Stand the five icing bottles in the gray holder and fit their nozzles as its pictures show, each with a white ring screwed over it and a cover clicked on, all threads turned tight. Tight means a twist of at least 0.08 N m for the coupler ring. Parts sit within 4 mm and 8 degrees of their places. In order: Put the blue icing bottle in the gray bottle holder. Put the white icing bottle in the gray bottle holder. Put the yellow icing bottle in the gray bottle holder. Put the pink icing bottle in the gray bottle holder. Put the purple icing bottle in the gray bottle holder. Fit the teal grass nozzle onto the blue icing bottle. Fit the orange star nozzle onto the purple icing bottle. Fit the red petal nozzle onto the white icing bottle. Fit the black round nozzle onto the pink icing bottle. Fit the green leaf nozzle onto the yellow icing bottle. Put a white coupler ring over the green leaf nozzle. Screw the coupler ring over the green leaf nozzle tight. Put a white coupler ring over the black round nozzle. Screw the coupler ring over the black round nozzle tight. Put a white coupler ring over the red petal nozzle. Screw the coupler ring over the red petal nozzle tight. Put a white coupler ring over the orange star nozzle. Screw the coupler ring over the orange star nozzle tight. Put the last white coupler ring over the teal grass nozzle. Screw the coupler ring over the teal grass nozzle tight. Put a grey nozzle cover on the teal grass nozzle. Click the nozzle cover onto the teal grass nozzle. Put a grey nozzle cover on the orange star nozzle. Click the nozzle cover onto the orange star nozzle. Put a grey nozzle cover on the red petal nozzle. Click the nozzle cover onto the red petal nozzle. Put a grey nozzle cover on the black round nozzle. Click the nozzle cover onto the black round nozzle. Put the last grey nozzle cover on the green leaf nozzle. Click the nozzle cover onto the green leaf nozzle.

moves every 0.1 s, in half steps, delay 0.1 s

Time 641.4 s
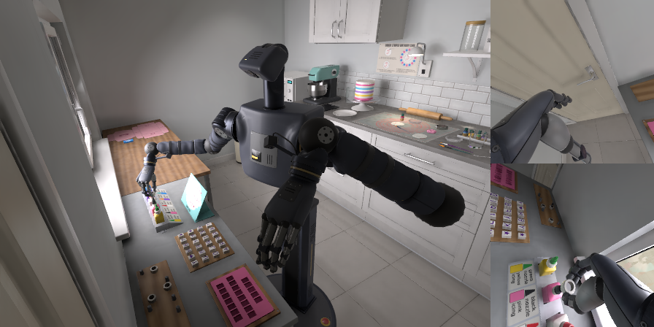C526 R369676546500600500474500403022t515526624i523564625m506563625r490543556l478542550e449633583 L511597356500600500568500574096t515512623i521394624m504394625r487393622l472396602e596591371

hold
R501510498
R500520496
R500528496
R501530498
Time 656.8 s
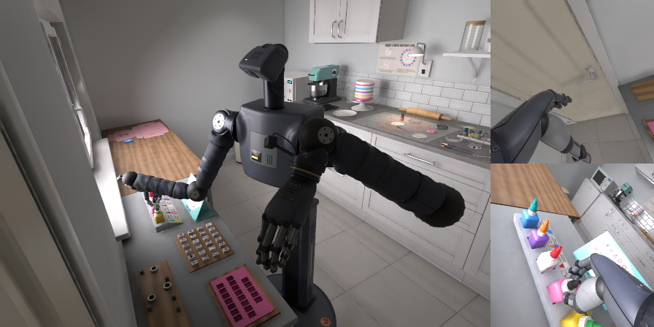C526 R369690546500600500546500589022t515528624i524565625m506566625r490542556l478542551e436657510 L511597356500600500568500574096t515512623i521394624m504394625r487393622l472396602e596591371

Rt502514496i498493498m500493497
Rt501506499i499497499m500497499
R500500500500498500500t500499500i501500500m500501500
R500500500500494500500t500498500i501502500m500502500
R500500500500486500500t500497500i500503500m500503500
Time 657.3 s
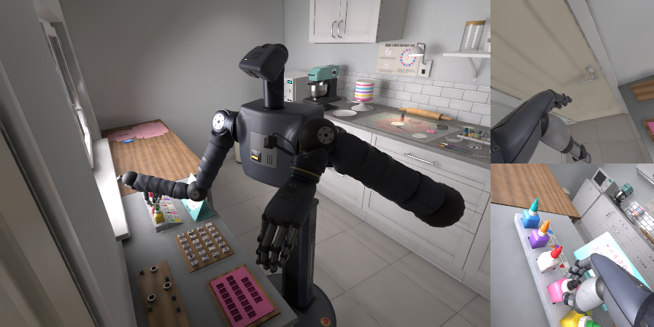C526 R369690545500600500545500589024t515527624i524565625m506566625r490542556l478542551e436657510 L511597356500600500568500574096t515512623i521394624m504394625r487393622l472396602e596591371

R502500501500456500500t500496500i500504500m500504500
R502500501500418500500
R502500501500398500500t500498500i500503500r500498503l500499501
R502500501499394502500i499502500m500501500r500498506l501498505
R499498502499392502500m500501500r500499505l500498504e582518597
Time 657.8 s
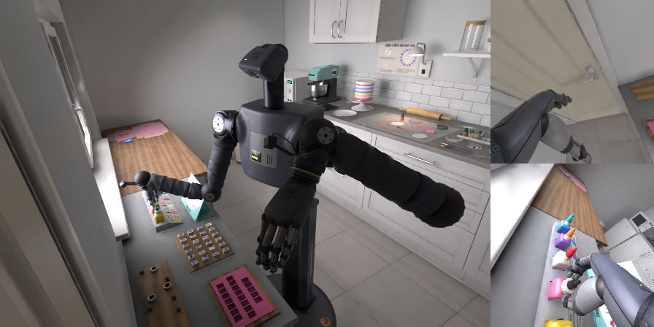C526 R369691545500600500481500598033t515522624i525570625m506571625r490541557l478542551e450663517 L511597355500600500568500574096t515512623i521394624m504394625r487393622l472396602e596591371

R499498502500390500500r500500503l501498506e573502632
R499500502498390499500r500500502
R501500503498392499500r500500502l501499504
R499498502497392501500r500500502
R497498501497392501500r500500502
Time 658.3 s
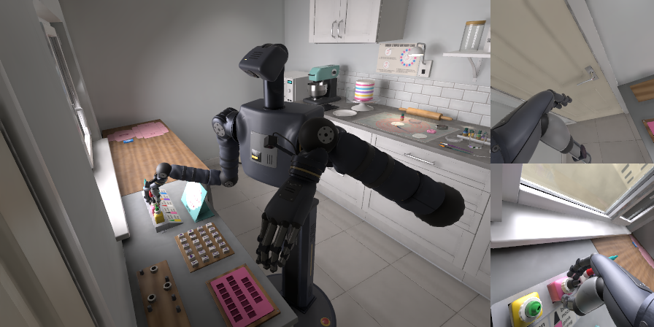C526 R370691546501600501406501533034t515522624i524571625m506572625r490541563l479539558e468663548 L511597356500600500568500574096t515512623i521394624m504394625r487393622l472396602e596591371

R499500502497392501500r500500502e498434615
R498500504497392501500r500500502
R497498503497392501500e455426583
R497498503498392499500
R495498502498394499500e423452527
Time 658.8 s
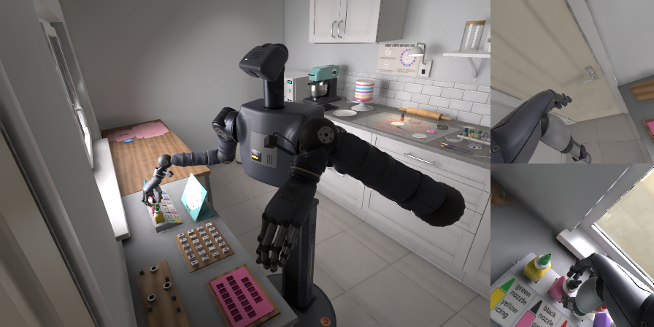C526 R370691546500600501424501435034t515522624i524571625m506572625r490541566l479539559e465645577 L511597356500600500568500574096t515512623i521394624m504394625r487393622l472396602e596591371

R496496500498400499500
R496496500497432501500
R497496501497474501500
hold
R501498503500500500500
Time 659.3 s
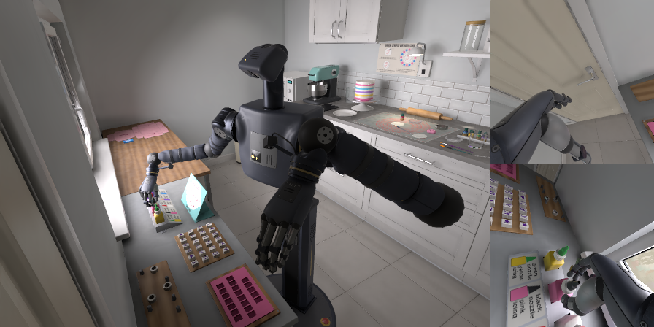C526 R369691546500600500475500403034t515522624i524571625m506572625r490541566l479539559e449636580 L510597356500600500568500574096t515512623i521394624m504394625r487393622l472396602e596591371

hold
Rt500502500i500497500m500498500
Rt500505500i500495500m500495500
R500500500500502500500i500495500
R500500500500504500500t500504500i500495500m500495500
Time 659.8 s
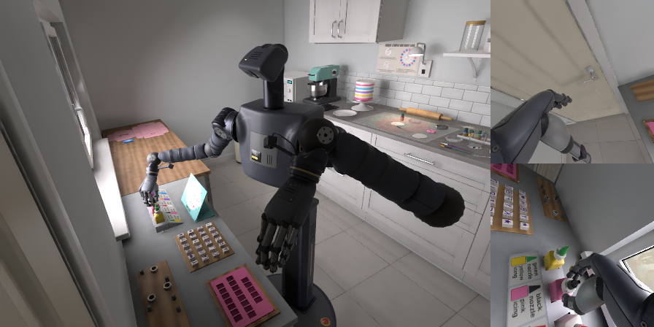C526 R369690546500600500475500403028t515525624i524568625m506569625r490541566l479539559e449636580 L511597356500600500568500574096t515512623i521394624m504394625r487393622l472396602e596591371

R500500500500504500500t500504500i500499500m500495500
R500500500500508500500t500503499i499498499m500498499
R500500500500516500500t502516495i499492497m500493497r500500498l500501498
R500500500500534500500t503523492i498488496m500490495r500500497l501500497
R502500501500554500500t503523493l501500497
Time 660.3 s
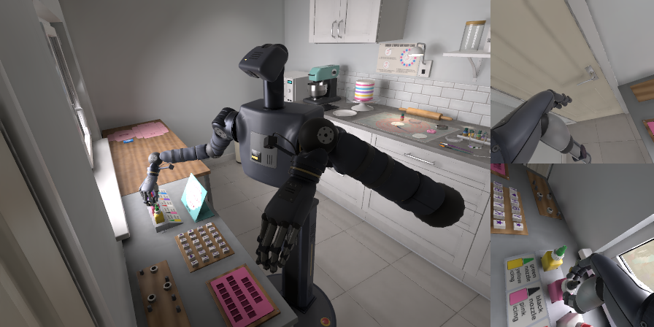C526 R369691546500600500464500407023t515528624i524566625m506565625r490541565l479539558e451637580 L511597356500600500568500574096t515512623i521394624m504394625r487393622l472396602e596591371

R502500501500576500500i498487497m499490496r500500497l501500497
R502500501500594500500t502522493r500500497
R501500498500602500500t503525491i498486496m499489496l500500498e561550461
R501500498500604500500t503527490i498485495m500487495r499500497l500500498
R498500499500606500500t503528489i498484495l500500498
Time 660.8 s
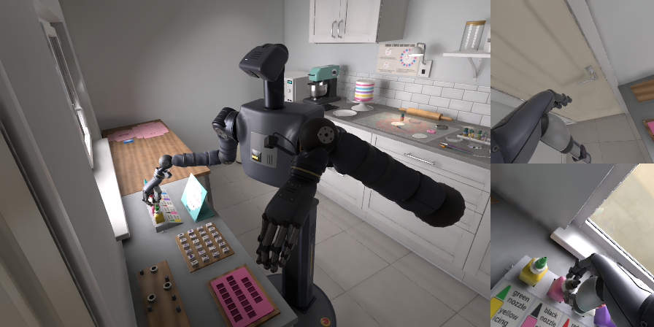C526 R369691546500600500407500462021t515529624i524566625m506565625r491540560l479539555e466646577 L511597356500600500568500574096t515512623i521394624m504394625r487393622l472396602e596591371

R500500500500608500500i498483495m500486495r500501497l500501498e510574387
R500500500503610499500t503527490i497485495m499487495
R499500497503610499500t503525491r500501498l500501499
R499502497501610498500t503522493i497487496m499489496r499501499l500501499
R499502497501608498500t502520494i498488497m500490497r499501499e436514402
